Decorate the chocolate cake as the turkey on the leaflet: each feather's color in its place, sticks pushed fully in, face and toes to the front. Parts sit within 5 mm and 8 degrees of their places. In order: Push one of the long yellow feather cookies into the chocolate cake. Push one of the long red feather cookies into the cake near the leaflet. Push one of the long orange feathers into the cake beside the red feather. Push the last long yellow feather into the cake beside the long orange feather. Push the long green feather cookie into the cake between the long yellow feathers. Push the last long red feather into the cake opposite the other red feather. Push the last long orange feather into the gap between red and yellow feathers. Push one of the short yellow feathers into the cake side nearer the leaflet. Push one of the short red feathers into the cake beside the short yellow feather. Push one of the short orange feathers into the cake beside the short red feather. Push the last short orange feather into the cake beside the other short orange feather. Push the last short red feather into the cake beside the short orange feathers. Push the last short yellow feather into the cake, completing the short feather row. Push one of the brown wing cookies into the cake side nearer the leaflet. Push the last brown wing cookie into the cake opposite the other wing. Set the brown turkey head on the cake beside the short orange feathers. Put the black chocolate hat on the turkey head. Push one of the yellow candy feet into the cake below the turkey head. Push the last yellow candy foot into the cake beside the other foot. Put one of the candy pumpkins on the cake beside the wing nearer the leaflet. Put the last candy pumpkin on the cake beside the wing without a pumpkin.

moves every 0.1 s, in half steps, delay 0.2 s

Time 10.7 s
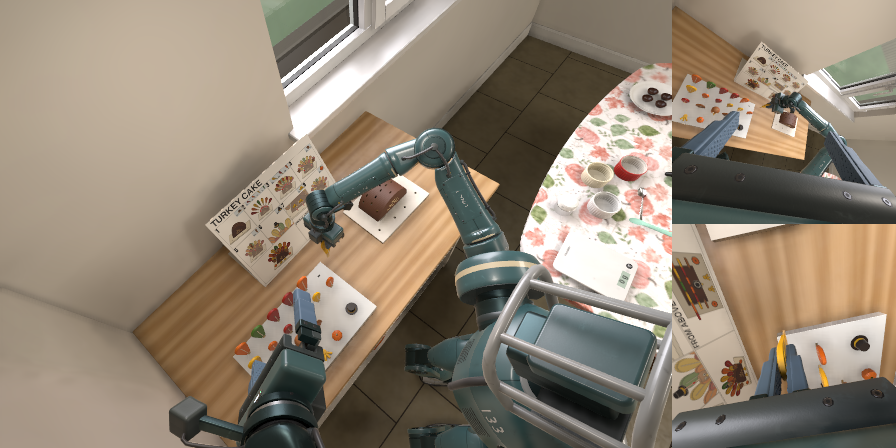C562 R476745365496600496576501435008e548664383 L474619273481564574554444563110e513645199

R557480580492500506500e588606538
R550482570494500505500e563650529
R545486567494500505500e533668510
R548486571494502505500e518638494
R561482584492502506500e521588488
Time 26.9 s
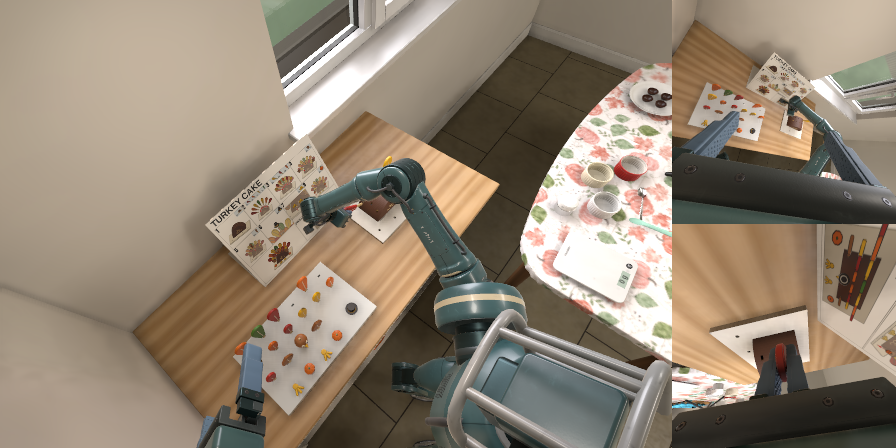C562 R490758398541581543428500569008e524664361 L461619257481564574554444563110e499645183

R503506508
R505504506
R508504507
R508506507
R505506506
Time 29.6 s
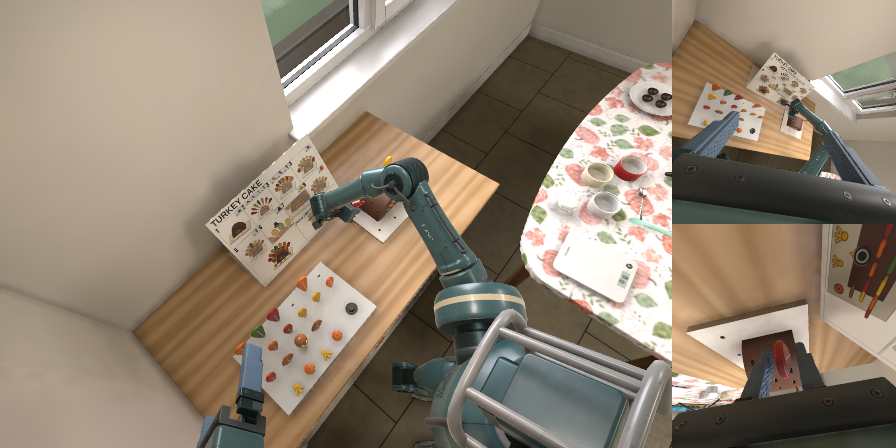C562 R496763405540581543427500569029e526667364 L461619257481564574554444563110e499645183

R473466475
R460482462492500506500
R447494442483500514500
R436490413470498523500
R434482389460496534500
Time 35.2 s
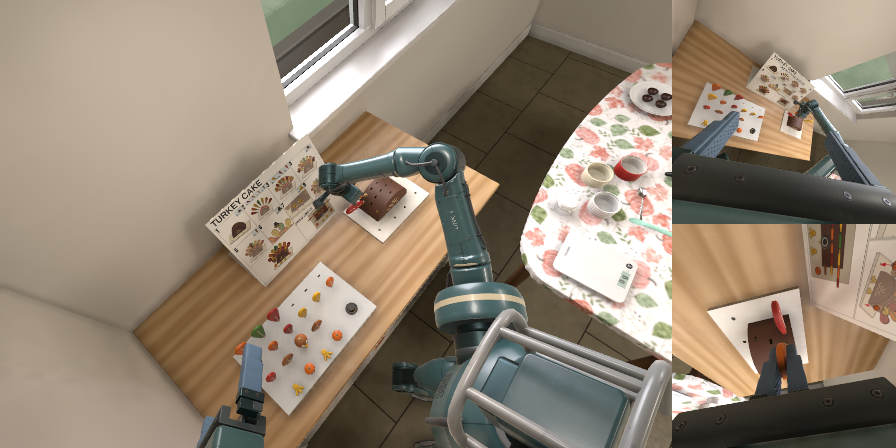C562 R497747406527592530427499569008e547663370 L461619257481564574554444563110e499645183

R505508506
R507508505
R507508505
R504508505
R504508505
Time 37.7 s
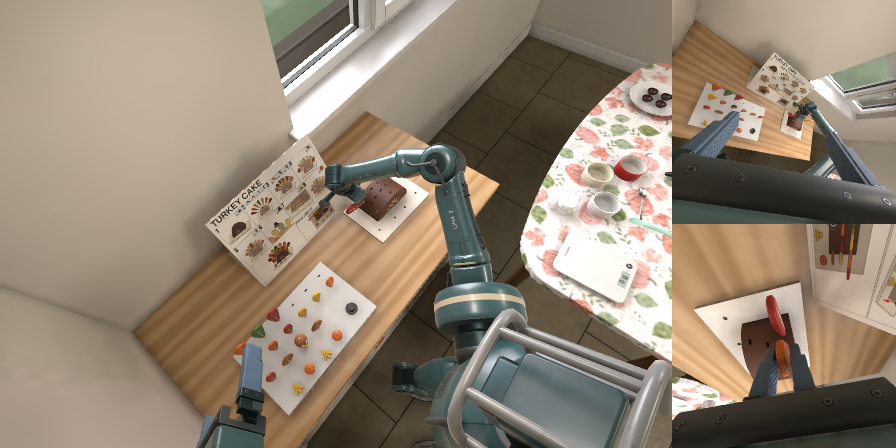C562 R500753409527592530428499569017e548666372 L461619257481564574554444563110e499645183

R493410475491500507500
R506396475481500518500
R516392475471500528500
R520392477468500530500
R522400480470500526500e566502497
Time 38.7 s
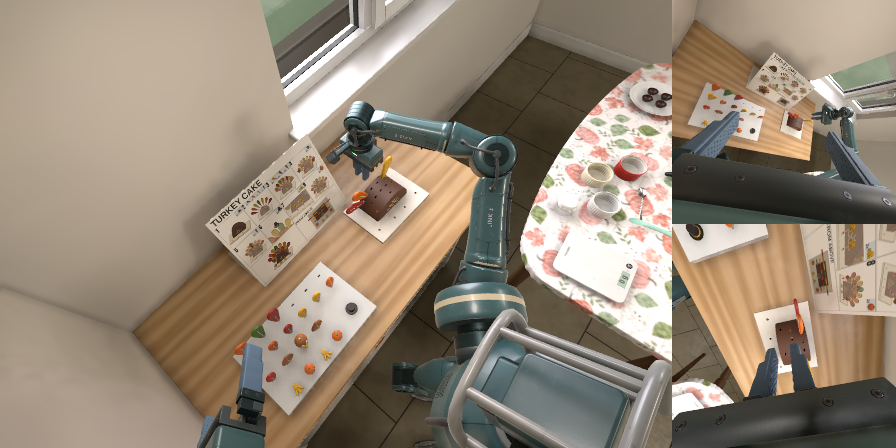C562 R503708399500600500428500569017e572656367 L461619257481564574554444563110e499645183

hold
hold
hold
R499504498498496501500
R498508497497494505500
R495512494495490507500
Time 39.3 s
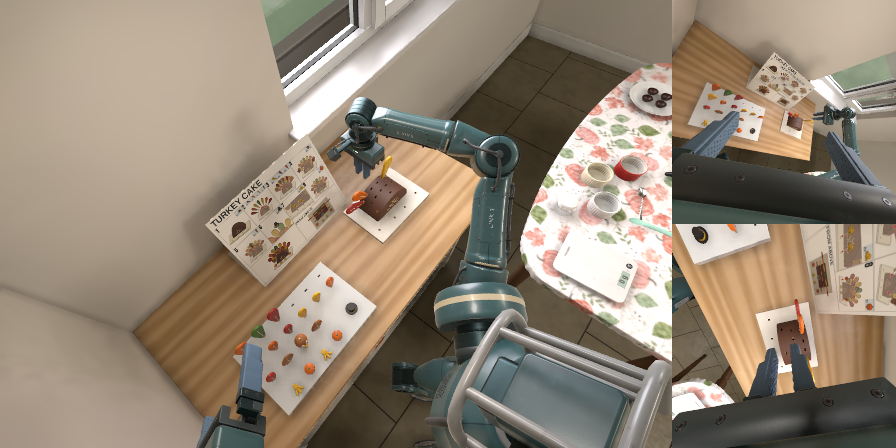C562 R503707398500600500428500569017e572656367 L461619257481564574554444563110e499645183

R491514492493486508500
R489518489491482512500
R483522485490478516500e514538517
R480524480488476517500e510546520
R472524474488472520500e508548519
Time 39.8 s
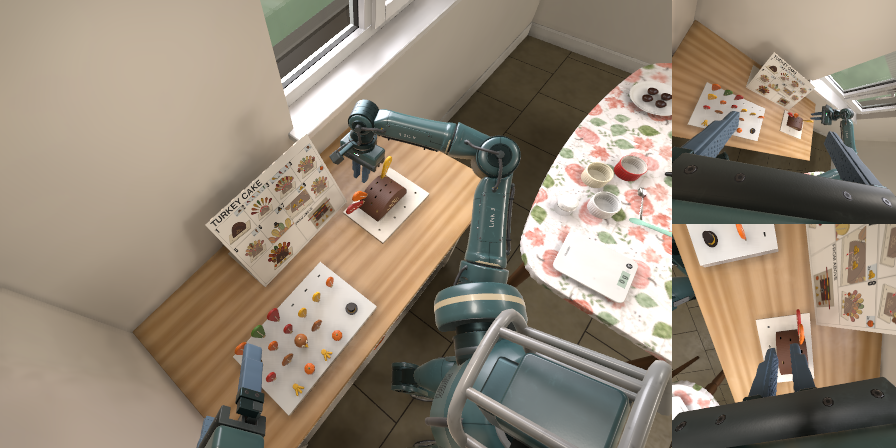C562 R502710397493600494420498561017e574660369 L461619257481564574554444563110e499645183

R464522467489466524500e505550519
R456518461490462526500e500556520
R450514453489460529500e490558520
R444512445492456532500e486560518
R443506438493454533500e480558516
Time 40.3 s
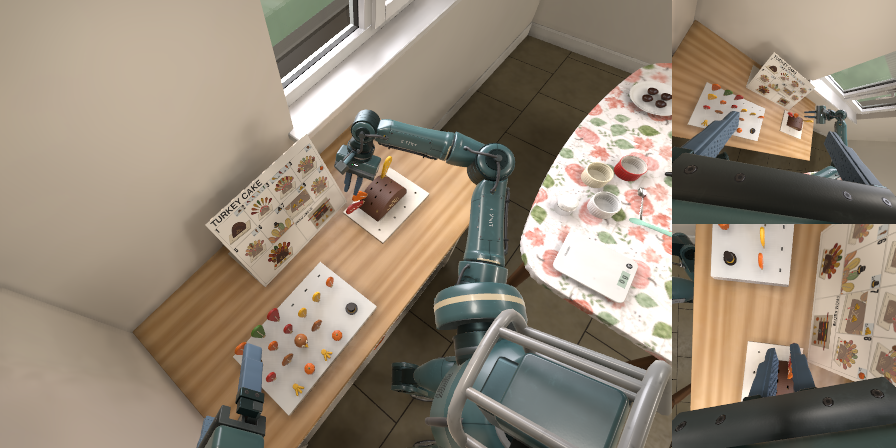C562 R493716389477595479408486537017e576674375 L461619257481564574554444563110e499645183

R443502433495450532500e473554514
R446500431499448531500e466548512
R450498427501448530500e460544511
R452496423503446530500e457538506
R453490417508444529500
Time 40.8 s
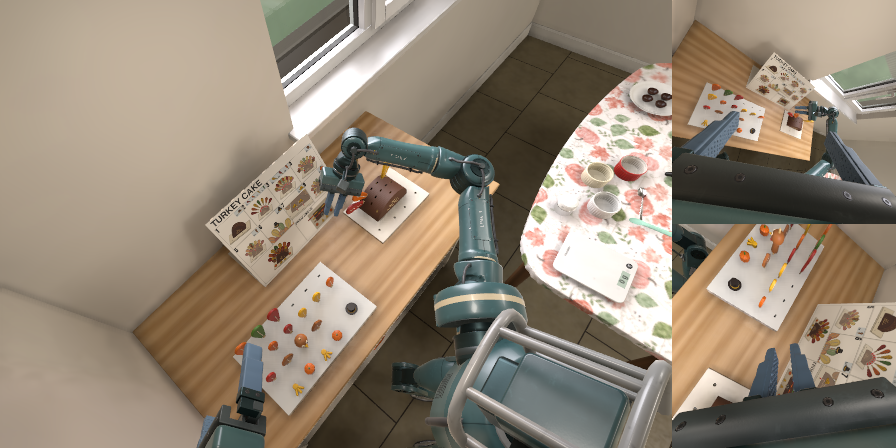C562 R478718371465585460409460495017e569689379 L461619257481564574554444563110e499645183

R457486417511442530500
R463484417512440529500e445512498 Le499500498
R474492424516442523500e447500494
R482496425522436521500e445490495 Le499500498
R489502435524438517500e450486491
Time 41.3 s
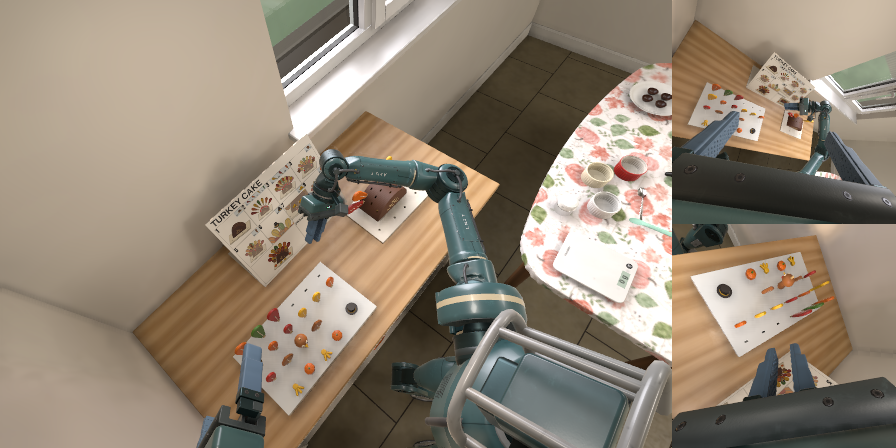C562 R467715350467579448436441451017e556697379 L461619257481564574554444563110e499645183

R496502450524444514500e457478491 Le499500498
R500502454524444511500e461474490
R500498462525446513500e466468489
R502496470526448510500e467464488
R506494478527452509500e472460487
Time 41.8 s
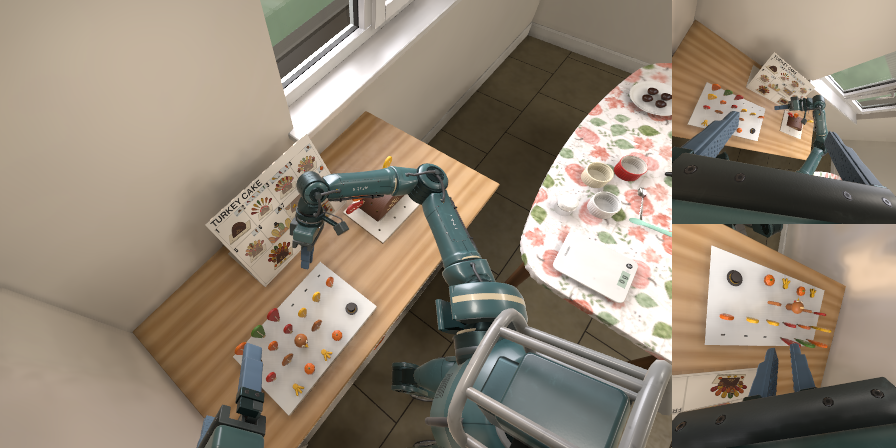C562 R464715333484586451484449415017e542692377 L461619257481564574554444563110e499645183

R507492487526456507500e479456486
R507490492525458506500e483454485
R509488498525460503500e486456486
R508488504525466503500e492458486
R509486508522470503500e497460487
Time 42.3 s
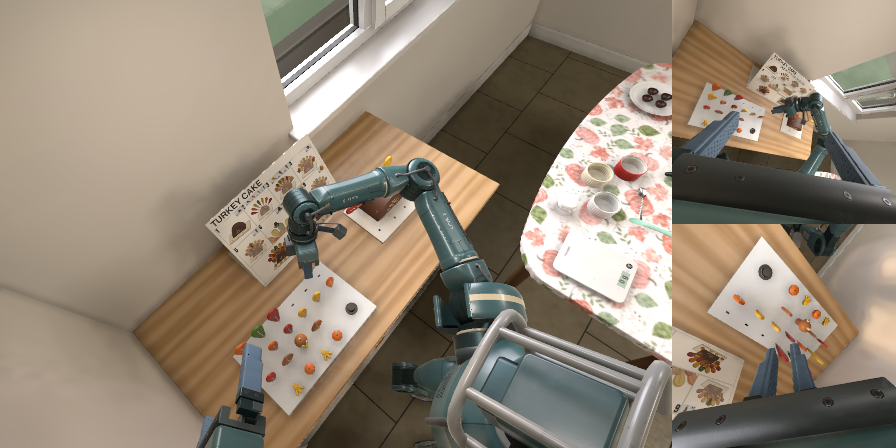C562 R466713328494595469528472408017e536681373 L461619257481564574554444563110e499645183

R510484510521472501500e500462487
R509486511520476500500e500464487
R508488514517480499500e501468489
R508488514514484499500e505472491
R507488512512488499500e504478492
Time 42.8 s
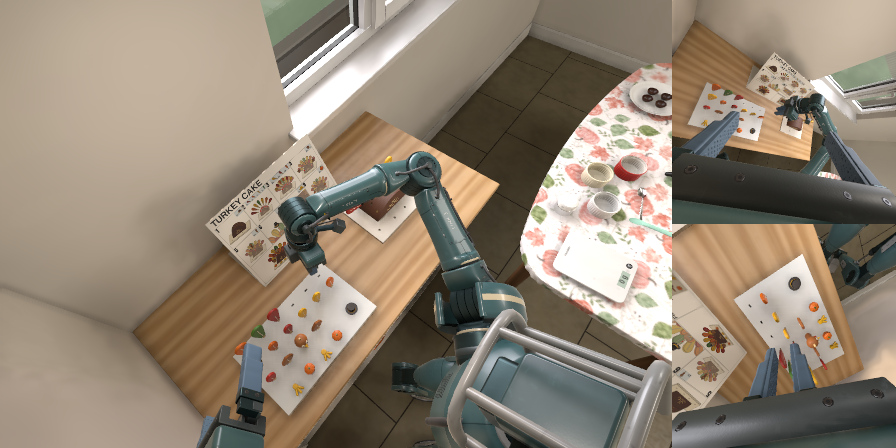C562 R468710330498599489554492416017e535670370 L461619257481564574554444563110e499645183

R505490509509490498500e501482492
R503492508507492499500e503486495
R504496505
hold
hold
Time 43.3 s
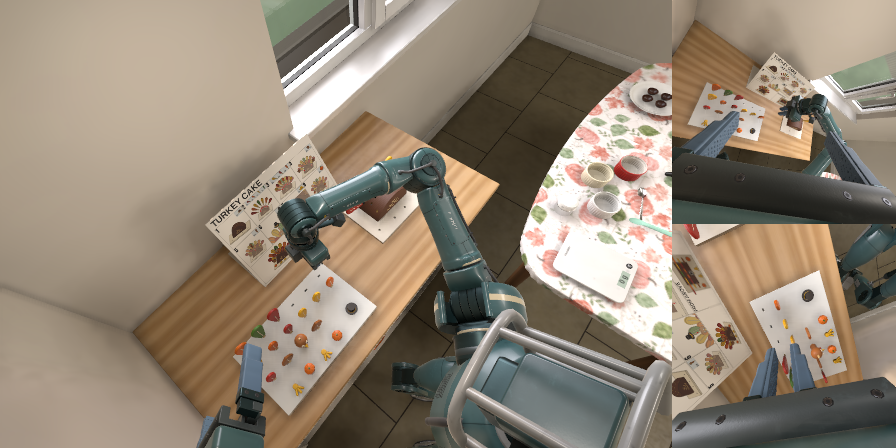C562 R470707333500600499563499423017e536665368 L461619257481564574554444563110e499645183

hold
R482512481500498500512
R464526460
R443540438500496500500
R429548423500494500500
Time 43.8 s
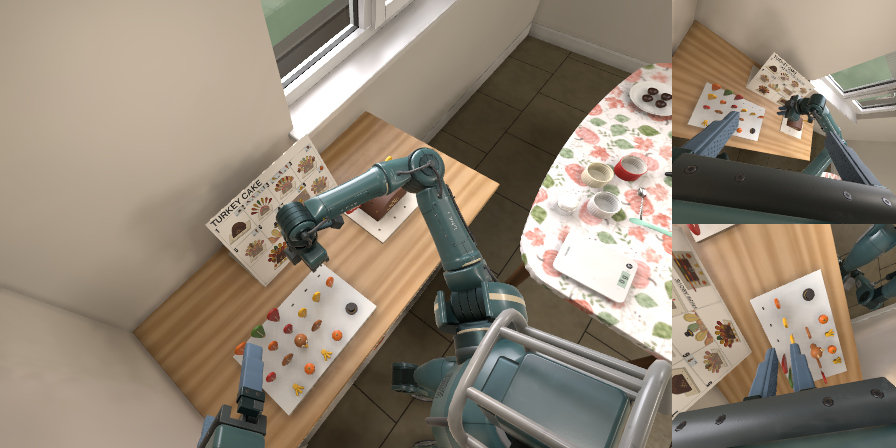C562 R468708330500600500564500424021e534664367 L461619257481564574554444563110e499645183

R423554415500492500500e415490437
R422558414498492501500e414496430
R419560413498490501500
R418560412500490503500
R418560412500490503500
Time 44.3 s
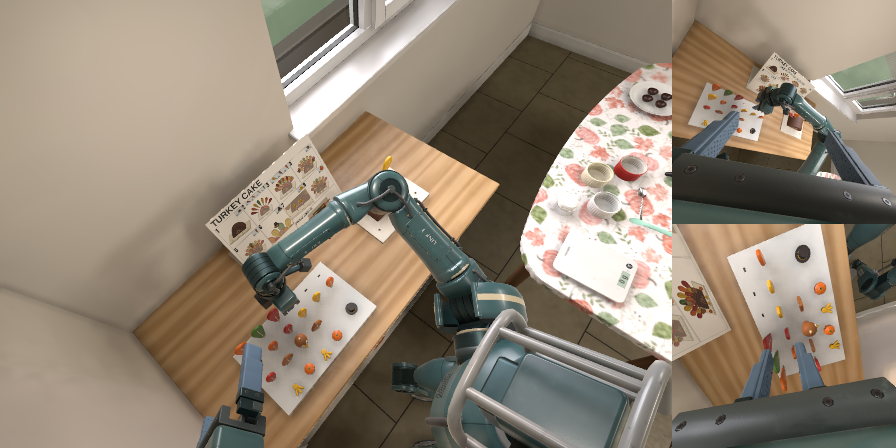C562 R449722309501600500569499428029e514661352 L461619257481564574554444563110e499645183

R421560412498492501500
R427562420498494501500
R437560433500494503500
R457552455
R476542476
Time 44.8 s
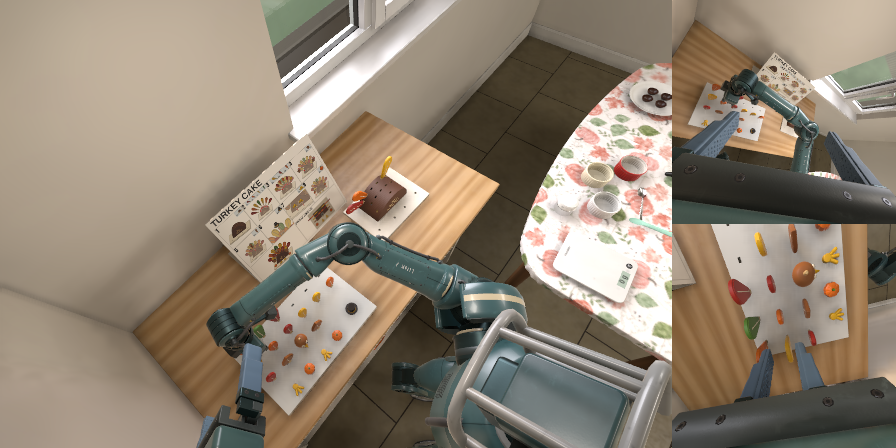C562 R429739286500600500574499433029e493671328 L461619257481564574554444563110e499645183

R488526491
R496510498500500500500
R500500500
hold
hold
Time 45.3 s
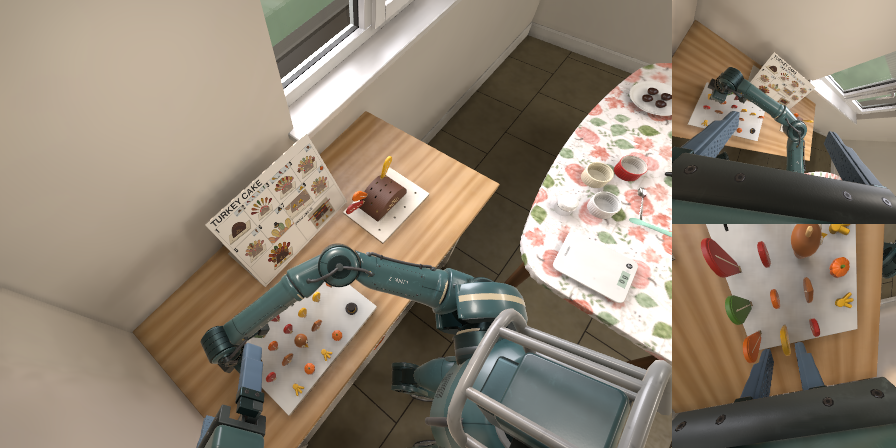C562 R424747281500600500575500434029e488678319 L461619257481564574554444563110e499645183

hold
R500520500500498500494
R502540499500498503500
R502552499500498503494
R500552500500500500494
R500540500500500500494
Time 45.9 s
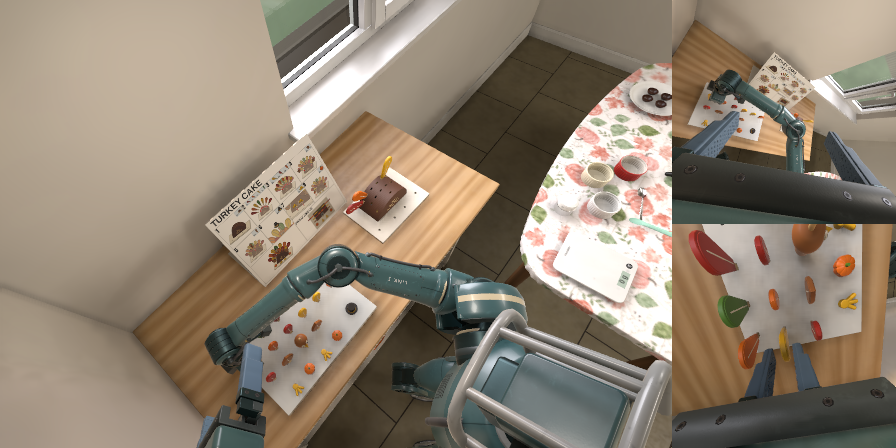C562 R424752281499600500576501435020e488680320 L461619257481564574554444563110e499645183

R499524498500500500494
R500508500500500500495
R500502500500500500497
R498500501500500500497
hold
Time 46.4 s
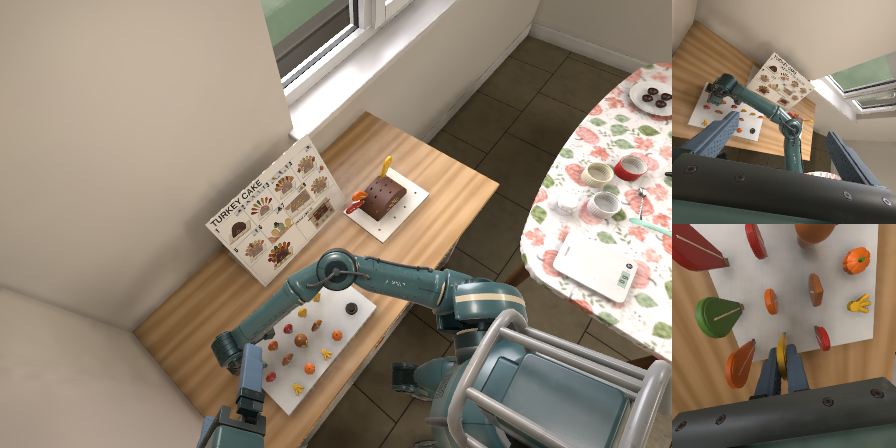C562 R424759281499600500576500435009e487684319 L461619257481564574554444563110e499645183

hold
R500474500e504480499
R501446504e507466502
R501418517502500499500e512458509
R503406536e516452518
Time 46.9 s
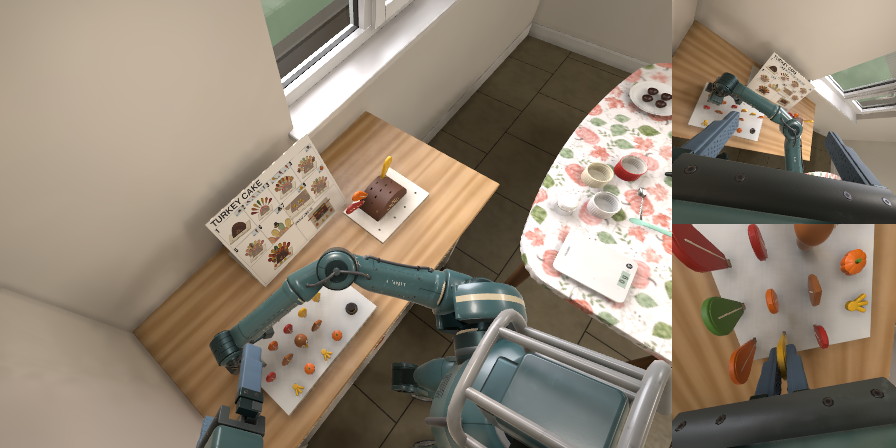C562 R424756281499600499576500435008e487683319 L460619257481564574554444563110e499645183

R515408554503500498500e524450534
R533422568505500496500
R556448581506500495500
R574474592506502495500
R585496601505502493500
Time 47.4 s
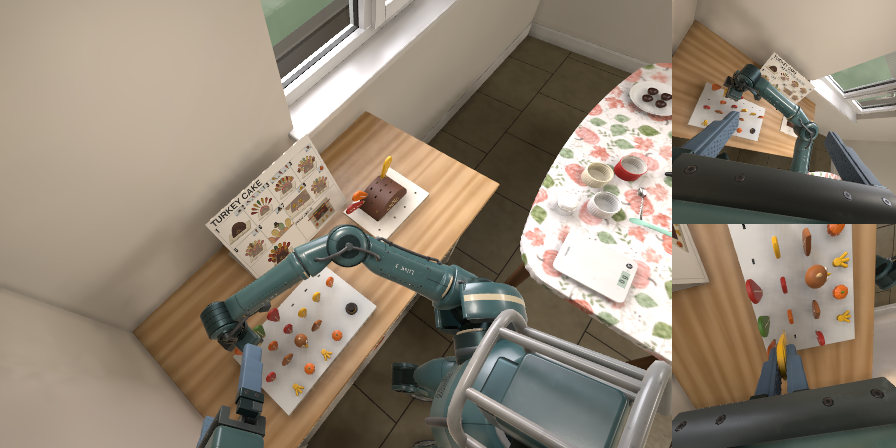C562 R429733294501600502576501435008e493671327 L461619257481564574554444563110e499645183

R588508606507502492500
R588516612507502492500e574516594
R583518613507502492500e576526588
R580522615508500491500e577536579
R580524618509500493500e581544574
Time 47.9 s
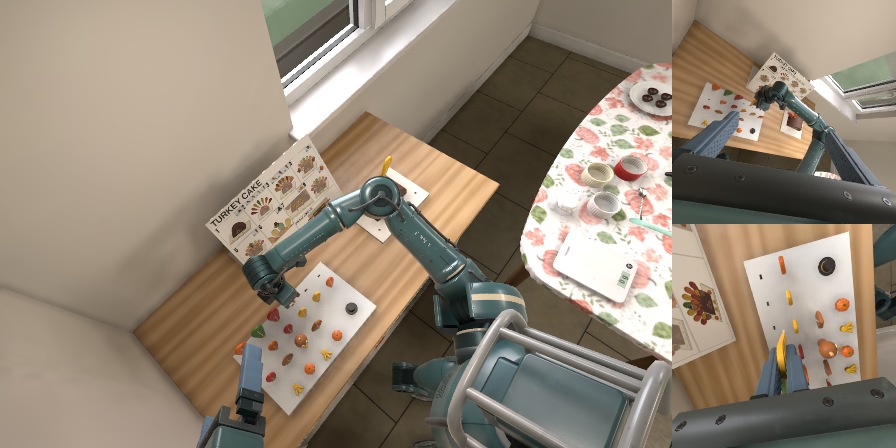C562 R451734323507599508575500434008e511668353 L461619257481564574554444563110e499646183

R579524616509502493500
R579522616509502493500
R579520616508502491500
R579520616508502491500
R580516618508502494500
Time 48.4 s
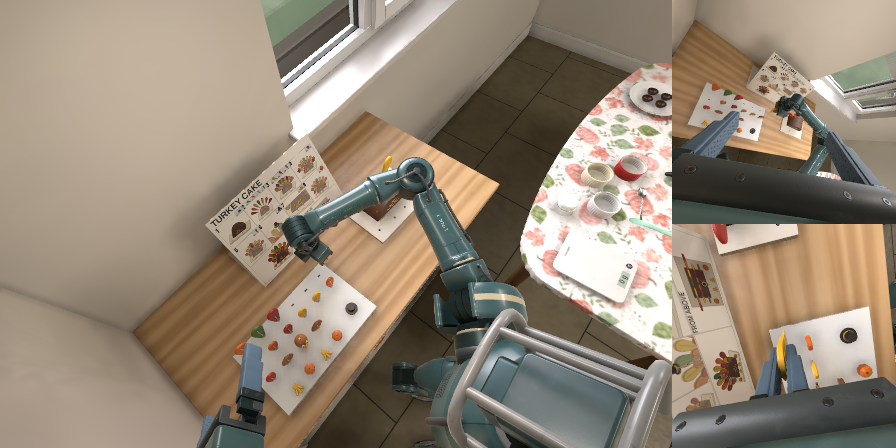C562 R473739354513598515574501433008e533679372 L461619257481564574554444563110e499645183

R580508618508502494500
R579498616508502494500
R580488615508502494500
R576478613507500492500
R569470611505500493500
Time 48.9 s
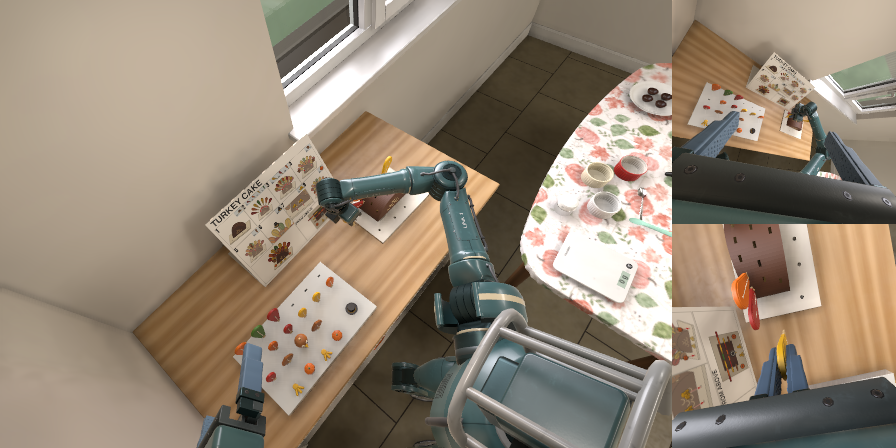C562 R494741386518596521573501432008e557694379 L461619257481564574554444563110e499645183

R545472597505502496500
R524480583505502496500
R505496562
R495510539
R495510519
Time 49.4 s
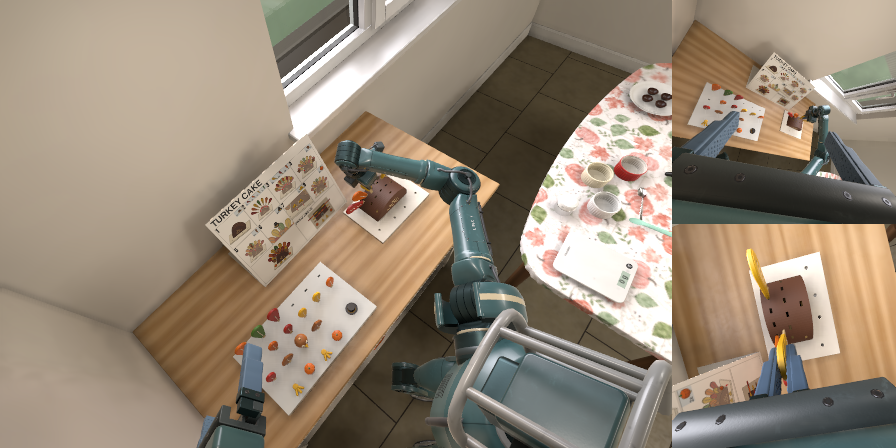C562 R507736411523594524572500431008e566700379 L461619257481564574554444563110e499645183

R498504507
hold
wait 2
R498502501503500500500
R500504503
R502506503
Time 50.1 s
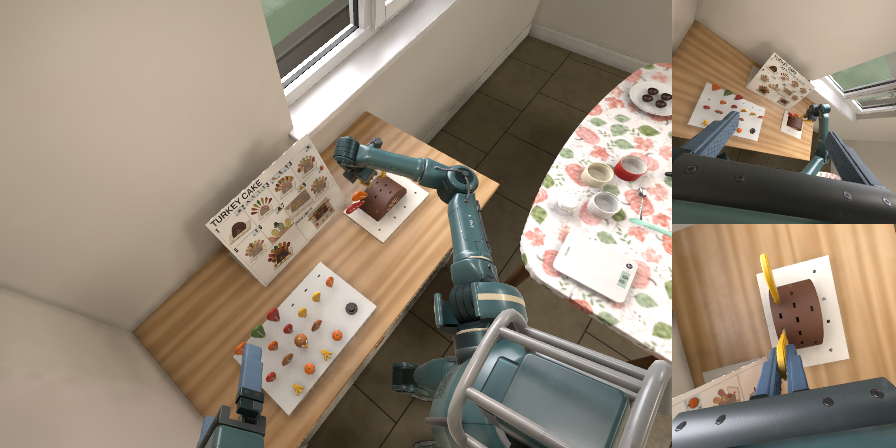C562 R506737415523594525573501431008e564699379 L461619257481564574554444563110e499645183

R502508503
R501508502
R503510500
R504510502
R504512505
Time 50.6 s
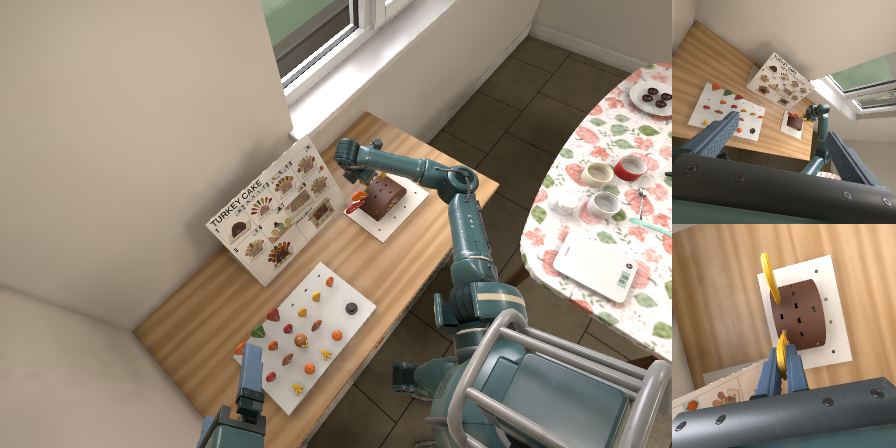C562 R506739416523594526573501431008e565699379 L461619257481564574554444563110e499645183

R502510503
R502510503
R502510503
R502510503
R502510503
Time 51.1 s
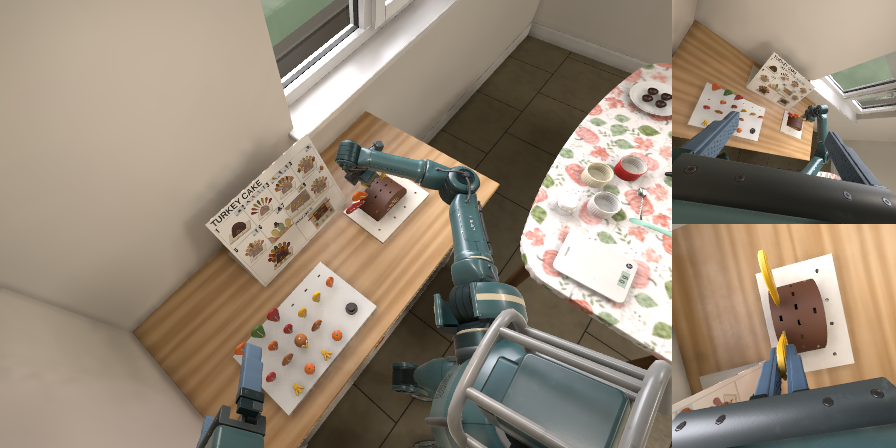C562 R507742416523594526573501431008e566700379 L461619257481564574554444563110e499645183

R501512504
R501512504
R502510503
R502510503
hold
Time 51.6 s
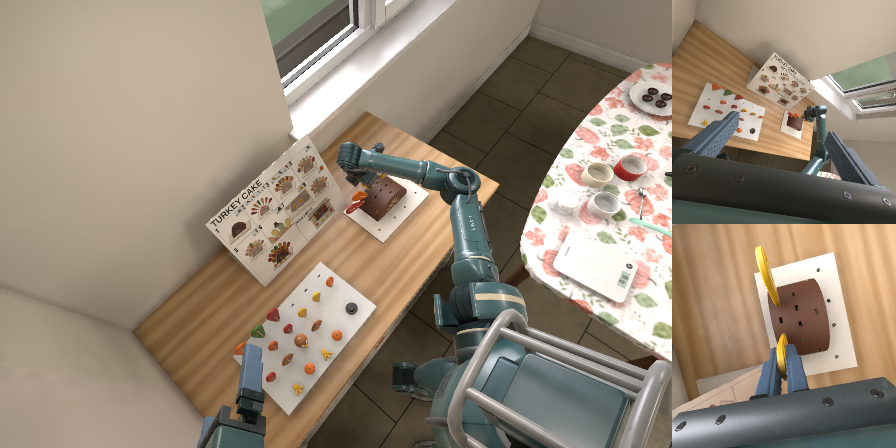C562 R508745417523594526572501431008e566701379 L461619257481564574554444563110e499645183

hold
R500500500500498500521
hold
R500500500500500500500
hold
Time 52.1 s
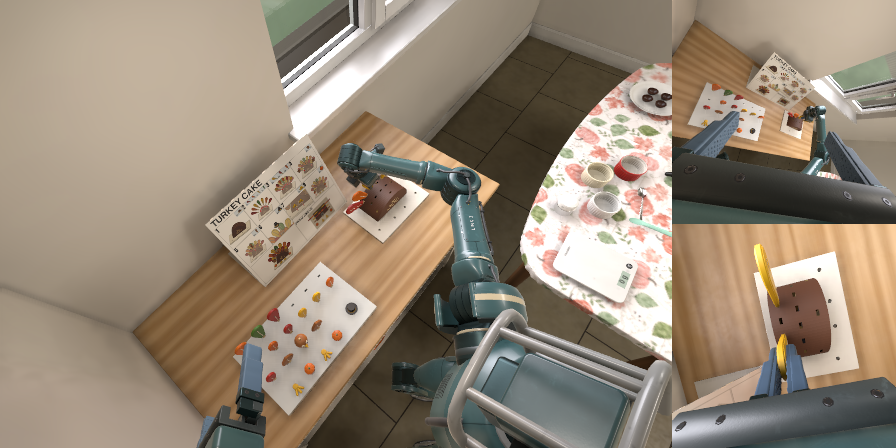C562 R508746418523594526573501432010e567701379 L461619257481564574554444563110e499645183

hold
hold
hold
R495484497
R489456489
R481444479
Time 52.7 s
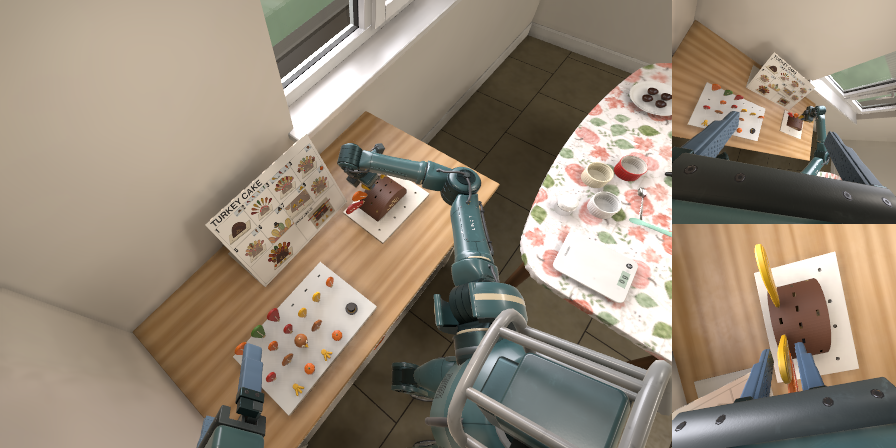C562 R508746417523594526573501431029e567701379 L461619257481564574554444563110e499645183

R479450473
R467464455498500501500
R447480430495500504500
R432494406494500505500
R423500392492500509500
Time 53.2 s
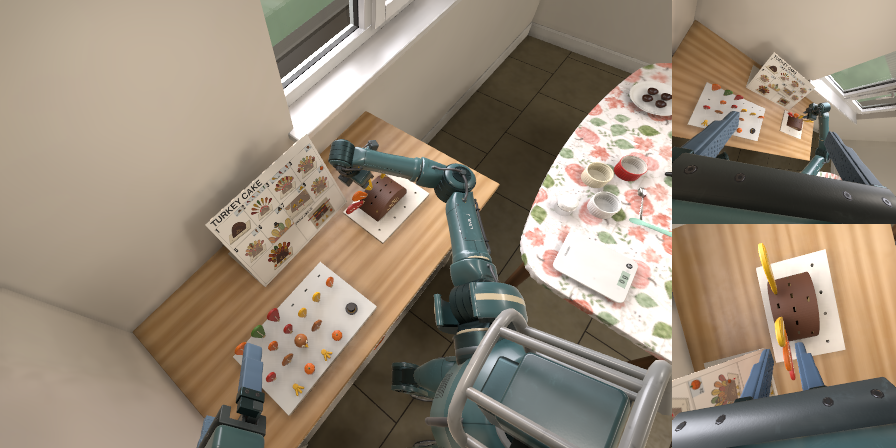C562 R501734409522594525573501432029e562697380 L461619257481564574554444563110e499645183

R418504386489500511500
R418508386487498510500e441466490
R416508383486498511500e438460485
R415508386486500514500
R414508384486500514500
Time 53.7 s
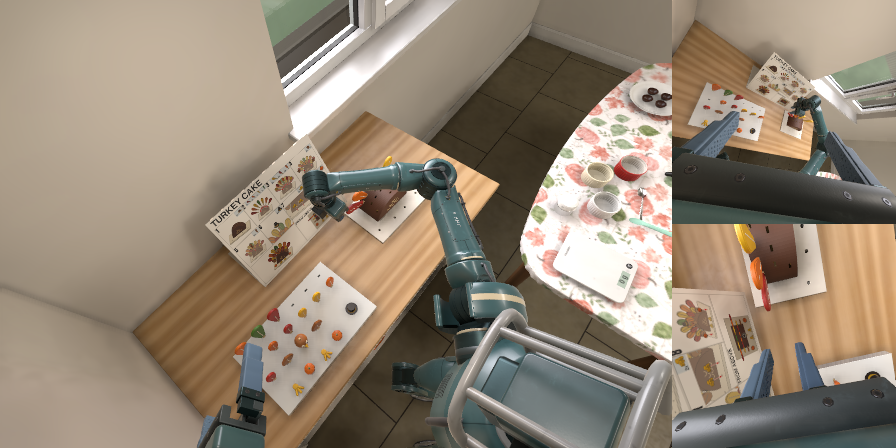C562 R480735379514598517574501432029e549689378 L461619257481564574554444563110e499645183

R414510384486498514500
R414510384486498514500
R415510386486498514500
R414510384486500514500e424484455
R413510386486500514500
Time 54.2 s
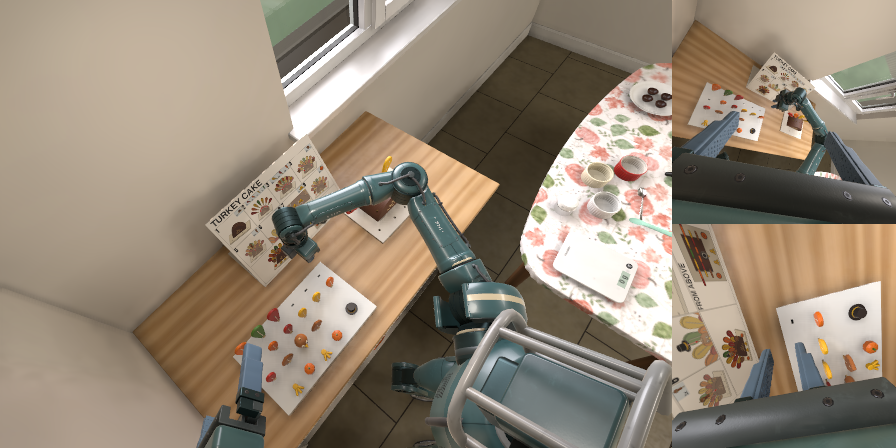C562 R458737347503600504574501433029e530682371 L461619257481564574554444563110e499645183

R413510386487498513500
R414512387489498511500
R419516393490500510500
R427520407492500509500
R443524430493500508500
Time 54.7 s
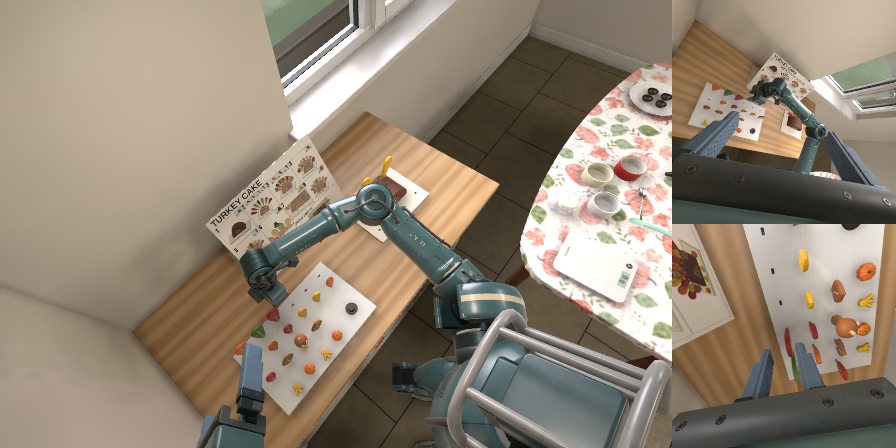C562 R436740316493599493575500433029e509680356 L461619257481564574554444563110e499645183

R464530457
R481526482500500503500
R492510496
hold
hold
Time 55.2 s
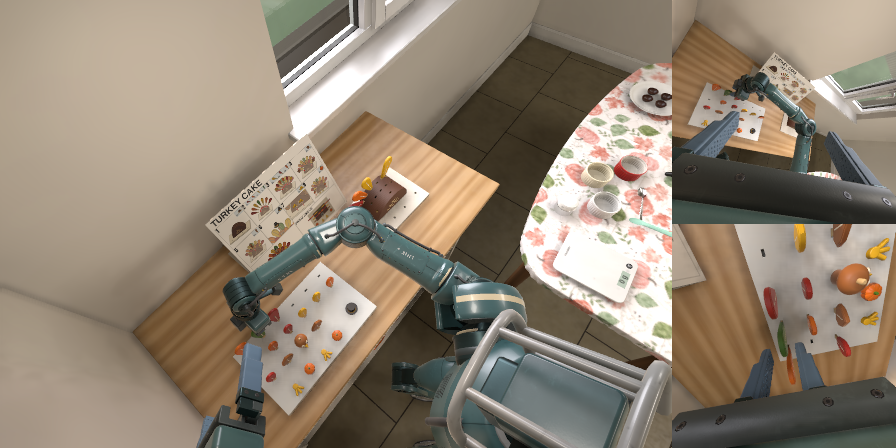C562 R426747303489599489575501433029e498684344 L461619257481564574554444563110e499645183

R500504500500500500494
R496520498498498501500e499502498
R492538496498498501494
R492548496498498501494
R493550495498498501494
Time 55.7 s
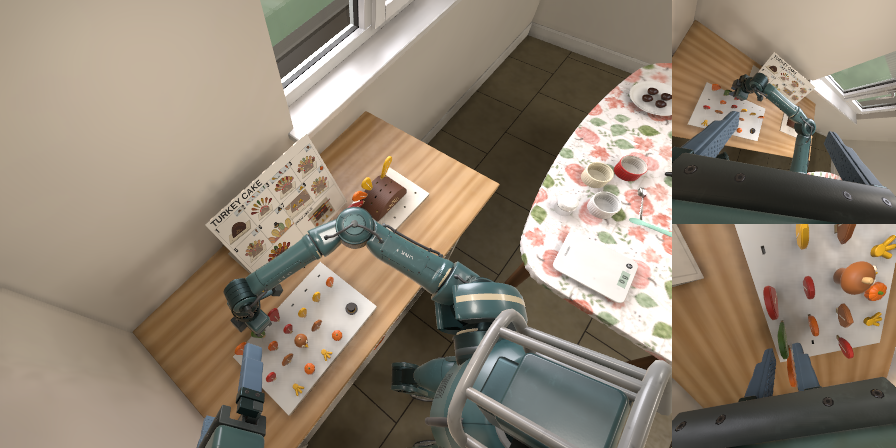C562 R425749302489599489575501434023e497684344 L461619257481564574554444563110e499645183

R495538497500500500494
R498522497500500500495
R499508498
R498506501501500502497
hold
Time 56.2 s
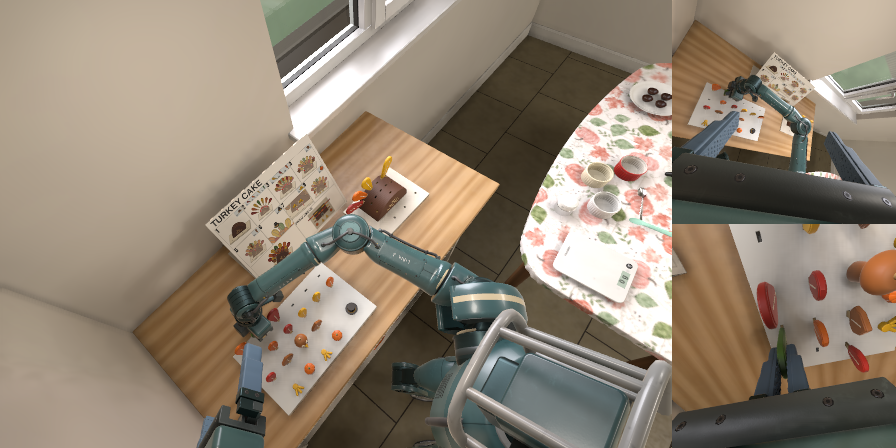C562 R424759301489599488576501435009e496689342 L461619257481564574554444563110e499645183

hold
R501484502
R498462504
R490448516
R485450532
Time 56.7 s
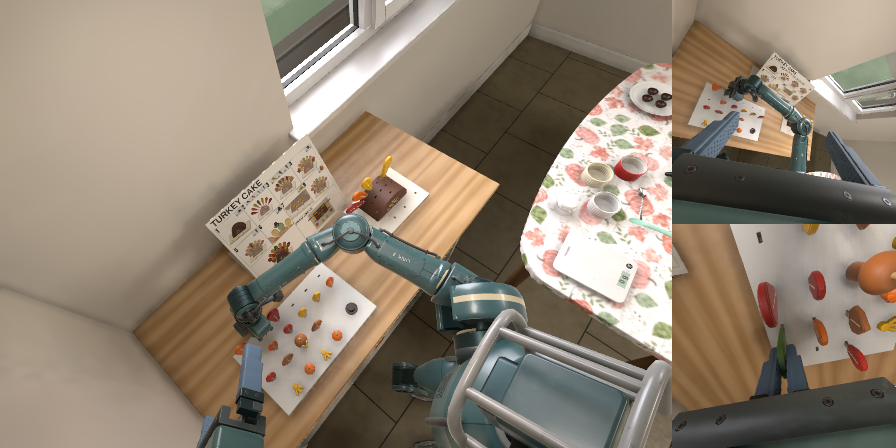C562 R424757301488599488576501435008e496689342 L460619257481564574554444563110e499645183

R495456555
R512458574
R543460591
R571460597500502500500
R588464596
